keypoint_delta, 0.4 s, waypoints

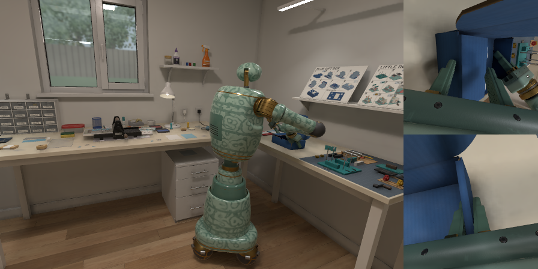R 757 475 1556, 62 75 24, 37 -1 -93, 9. L 678 417 1745, 47 67 -57, 7 -68 -73, 49. Base. Camera 501, 1 26 97, 100 -4 0

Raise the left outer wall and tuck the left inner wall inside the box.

R499505501503497497500497505 L499497454515559571502514582 B500500500
